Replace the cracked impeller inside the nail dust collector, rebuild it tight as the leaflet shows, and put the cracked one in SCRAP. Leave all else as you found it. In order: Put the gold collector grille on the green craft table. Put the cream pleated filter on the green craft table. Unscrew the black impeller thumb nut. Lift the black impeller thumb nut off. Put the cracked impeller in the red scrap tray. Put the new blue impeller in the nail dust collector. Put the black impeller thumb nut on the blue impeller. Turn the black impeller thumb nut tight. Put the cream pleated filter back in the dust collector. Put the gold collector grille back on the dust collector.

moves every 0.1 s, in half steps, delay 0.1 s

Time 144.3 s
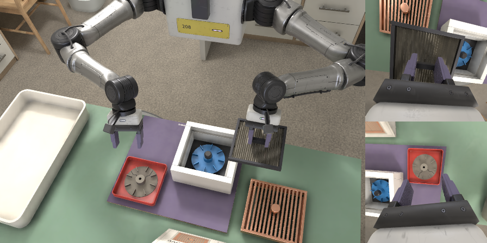C553 R440715388497587450400500506066e388683472 L538719388488590457404500528039e622691437

L397506495
L407510497500498500500
L442522500
L480528501
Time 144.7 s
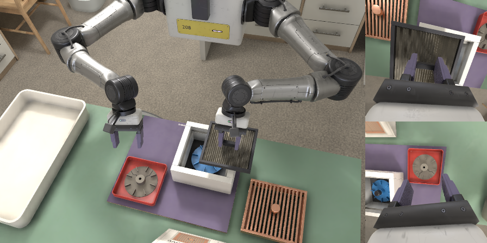C553 R440715388497587450400500506066e388684472 L517721388488590457404500527039e603691425

L502520501
L504508500
hold
L498500499
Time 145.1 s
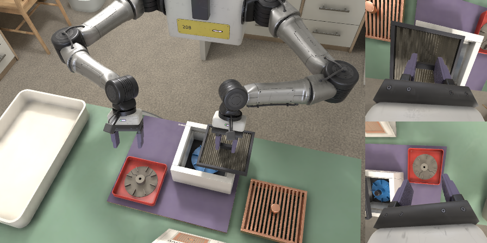C553 R441716388497587450400500506066e388684472 L516725388488590457404500527039e601694424

hold
hold
hold
hold
L481500506501500498500
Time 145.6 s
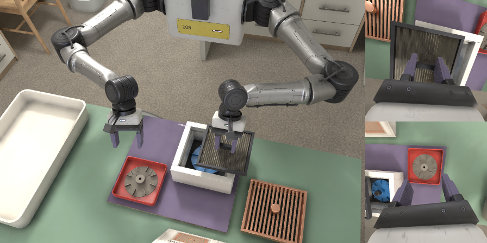C553 R440716388497587450400500506066e388684472 L516725388488590457404500527039e601694424

L462502511501502496500
L443502515502502494500
L437502519505500493500
L452510514504500495500
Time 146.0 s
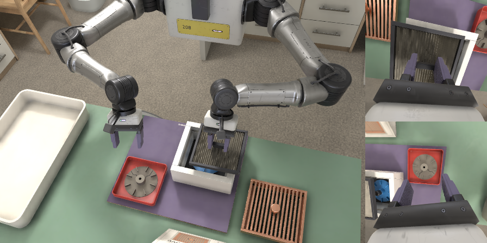C553 R440716388497587450400500506066e388684472 L509725390490590458404502527039e593694421

L476518508
L492518503
L499512502
L500508500
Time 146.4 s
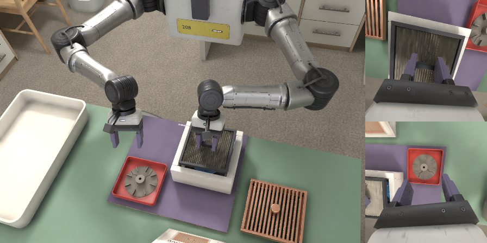C553 R440716388497587450400500506066e388684472 L502728392492591460404504528039e586695419

L498508499
L497506497
L497504497
L498504499499500502500
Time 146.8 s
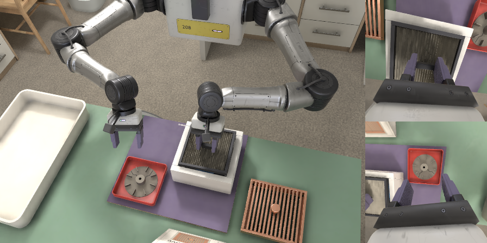C553 R440716388497587450400500506066e388684472 L501730392492591460404503528039e586696419

L500508500496500505500
L504512501495500507500
L504516501495500507500
L501516503
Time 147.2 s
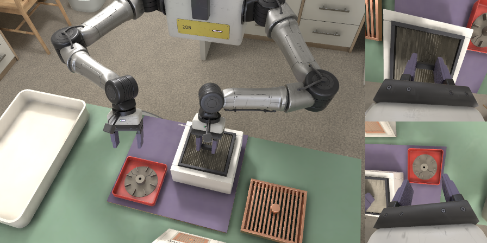C553 R441716388497587450400500506066e388684472 L502732392489590458404501527039e587698419

L500516500
L500512500
L500508500
hold
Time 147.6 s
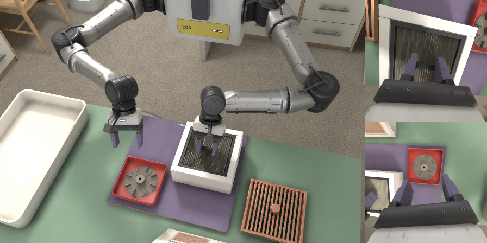C553 R440716388497587450400500506066e388684472 L502735392487589457404500528039e588700420

hold
L500504500500500500515
hold
hold
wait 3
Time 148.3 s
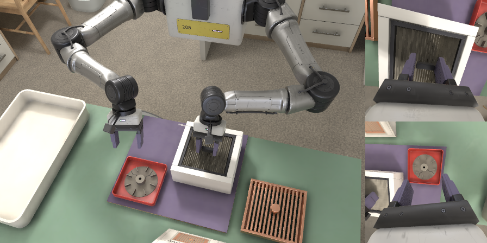C553 R440716388497587450400500506066e388684472 L502735392487589457404500528049e588700420

hold
hold
L500484500
L503458499e503470497
L517450483500500500504
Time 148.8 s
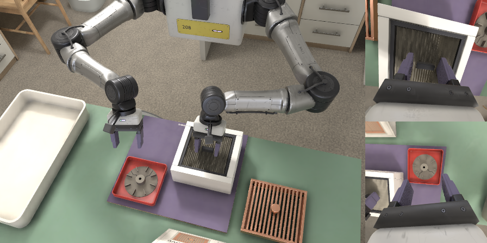C553 R440716388497587450400500506066e388684472 L502734392487589457404500528054e588700420

L544460457
L566476439497500501500
L575490432
L577500431
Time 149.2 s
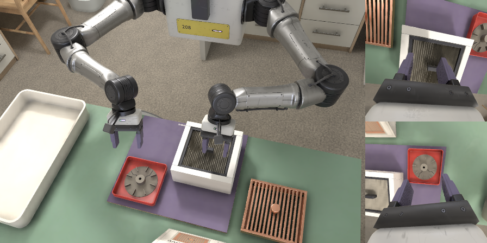C553 R440715388497587450400500506066e388684472 L510726384487589456404499528054e595694422

L576500430497500501500
L576498430496500500500
L576498428
L576500428496498500500
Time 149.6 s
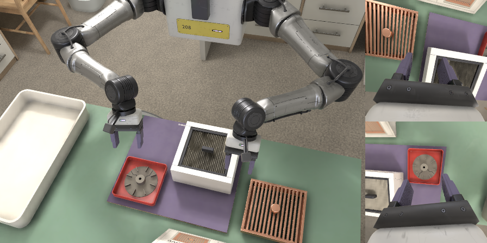C553 R440715388497587450400500506066e388684472 L527725368486588455404499528058e605694426

L576500428
L575508432497500501500e516496508
L570520434496500500500e512498507
L553544450e505514504
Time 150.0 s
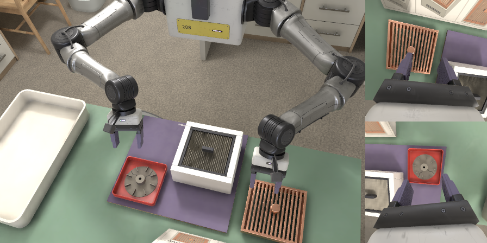C553 R440716388497587450400500506066e388684472 L544726352486587453404499528058e610694429

L529572475
L509576493
L500556500
L498530499
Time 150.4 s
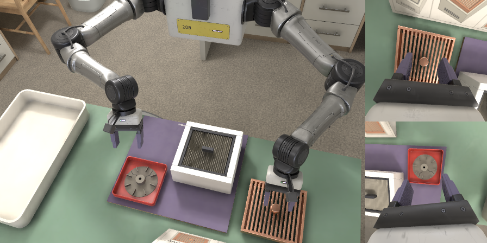C553 R440715388497587450400500506066e388684472 L551739345486587452404500527058e611699430

L501512498
L500504500
hold
hold
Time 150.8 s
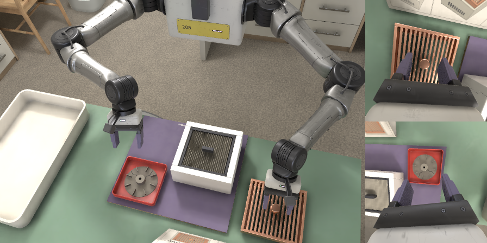C553 R440715388497587450400500506066e388684472 L551743345486586452404500527058e611700430

hold
hold
hold
L500518500500500500492
L500534500
